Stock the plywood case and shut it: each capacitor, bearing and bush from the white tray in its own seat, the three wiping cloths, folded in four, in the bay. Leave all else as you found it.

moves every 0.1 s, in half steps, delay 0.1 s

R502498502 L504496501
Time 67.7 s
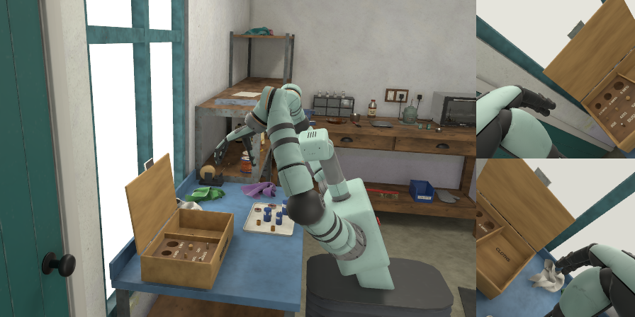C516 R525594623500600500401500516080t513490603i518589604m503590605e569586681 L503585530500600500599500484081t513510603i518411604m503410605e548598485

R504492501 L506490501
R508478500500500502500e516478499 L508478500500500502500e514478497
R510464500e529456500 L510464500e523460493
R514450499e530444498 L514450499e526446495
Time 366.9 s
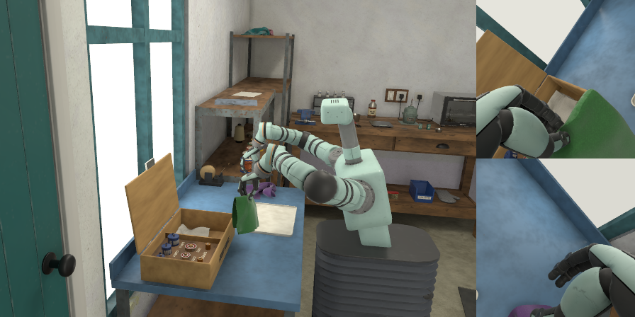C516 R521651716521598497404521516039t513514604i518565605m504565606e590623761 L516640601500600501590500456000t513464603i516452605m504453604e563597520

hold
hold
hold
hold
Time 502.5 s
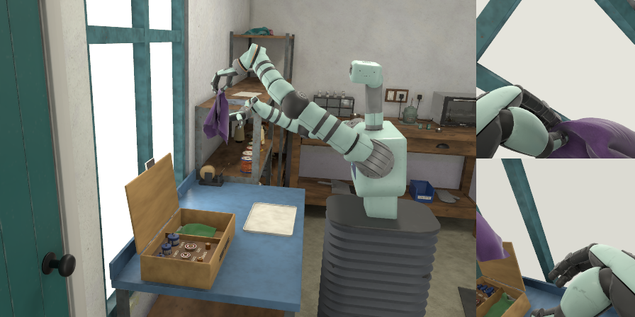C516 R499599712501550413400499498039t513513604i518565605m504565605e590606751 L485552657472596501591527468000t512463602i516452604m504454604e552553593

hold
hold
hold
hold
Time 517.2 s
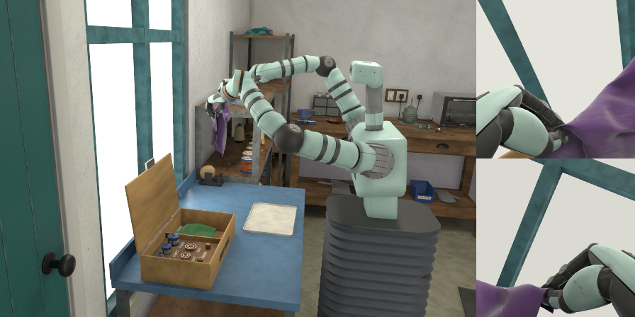C516 R487560679460585466409461512000t513534605i518542606m505538605e597527709 L483572636501588548596512475000t512463602i516452605m504454604e544574557

R504474491523500491500e485504485 L502510500507500496500
R504476489521498492500e481508485 L502510502507500496500
R504476491521498492500e479510486 L504510501505500495500
R504478491519500492500e479512488 L504508501505500497500
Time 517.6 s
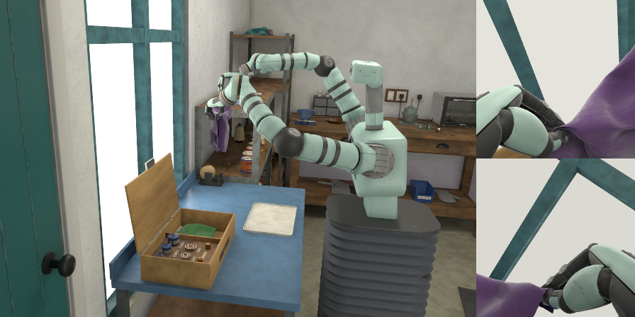C516 R487555678466592481406466505000t513534605i518542606m505538605e595528705 L483575636504585553596510475000t512463602i516452605m504454604e544577556

R504480491517500493500e477512488 L505506503505500497500
R504482491515500493500e476512484 L505506503505500497500
R504482491515500495500e480510482 L505504503505500497500
R505484493513498495500e480512483 L502504502
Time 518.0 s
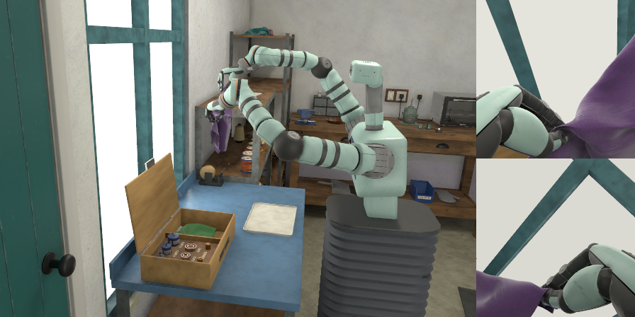C516 R487552676471596493404471501000t513534605i518542606m505538605e592530702 L484577637506583556597509476000t512463602i516452605m504454604e544579554

R505486495511498496500e481510485 L502502502504502499500
R504492497
L504498501500500500500
hold
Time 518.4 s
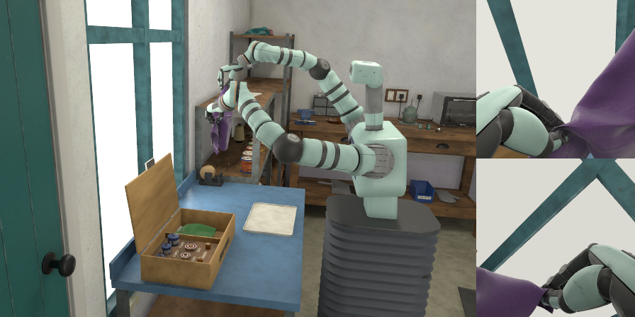C516 R487550675474596500404474498000t513534605i518542606m505538605e590530701 L484578637508581558596509475000t512463602i516452605m504454604e543580554

hold
hold
hold
L502496502
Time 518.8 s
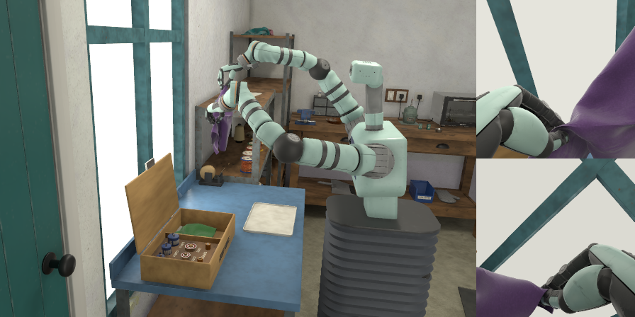C516 R488550675474596500404474498000t513534605i518542606m505538605e590530701 L484578637507581558597509475000t512463602i516452605m504454604e543580554

R504498501 L503496504
hold
hold
hold
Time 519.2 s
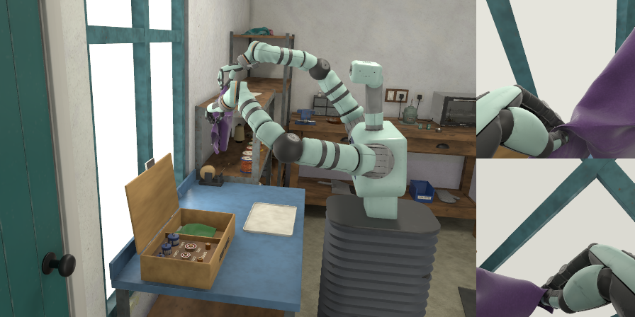C516 R488550675474596500404474498000t513534605i518542606m505538605e590530701 L484577638507581558597509475000t512463602i516452605m504454604e543579555

hold
hold
hold
hold
